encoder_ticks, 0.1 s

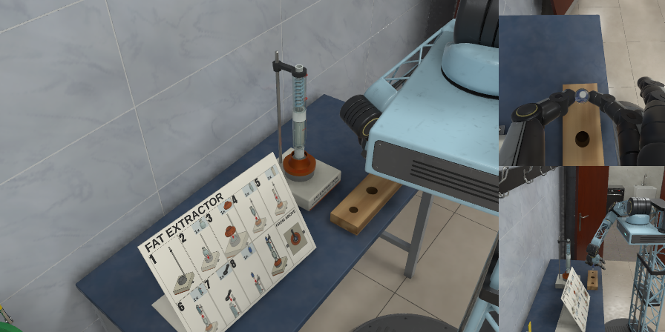R joints 89 102 39 126 32 -95 72, 300 -340 122, -14 -58 -80, -97 23 0, 17, tips 0 -21 175, 30 97 175, 0 19 177, -30 104 173. Torso joints 834. Camera -6 755 1033, 46 -61 -65, -83 -55 -7
3062,3208,2488,3486,2413,966,2863,17,0,-21,175,30,97,175,0,19,177,-30,104,173,834

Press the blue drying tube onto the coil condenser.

3057,3191,2503,3510,2428,955,2858,2,0,2,164,30,94,176,0,-20,156,-30,101,175,834
